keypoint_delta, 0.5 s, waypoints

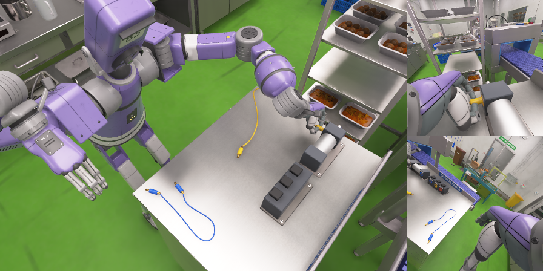R -283 535 291, 0 100 0, 79 0 -62, 96, tips 15 -12 123, 21 106 124, 4 106 125, -13 107 122. L 368 767 568, 36 89 -27, -61 0 -80, 1, tips 16 -34 106, 19 -57 108, 6 -45 62, -10 -43 56. Base. Camera 1847, -3 81 58, 100 3 0

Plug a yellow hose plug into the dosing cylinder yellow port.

R500500501 L497490502495499495503499506t502506501i507493501m500500501r500501501 B500500500
